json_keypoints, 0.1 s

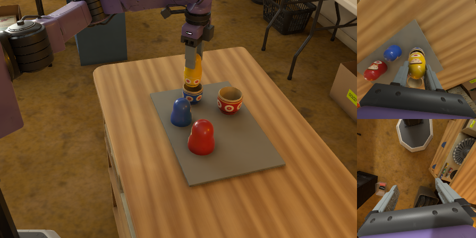R 356 -47 254, 0 0 -100, 0 100 0, 94. L 248 641 155, 0 -1 -100, -30 96 -1, 40. Base. Camera 871 -113 768, -50 57 -65, 72 69 4
{"right": {"points": [355.7, -46.6, 374.2, 355.7, -103.5, 254.2, 355.8, 10.5, 254.2]}, "left": {"points": [248.0, 641.7, 274.8, 239.2, 669.7, 154.6, 257.1, 612.0, 155.0]}, "base": [0.0, 0.0, 0.000]}

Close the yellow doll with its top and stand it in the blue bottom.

{"right": {"points": [355.6, -47.1, 373.8, 355.6, -104.0, 253.8, 355.7, 10.0, 253.9]}, "left": {"points": [249.0, 643.0, 273.9, 242.0, 666.8, 153.8, 256.9, 618.6, 154.0]}}
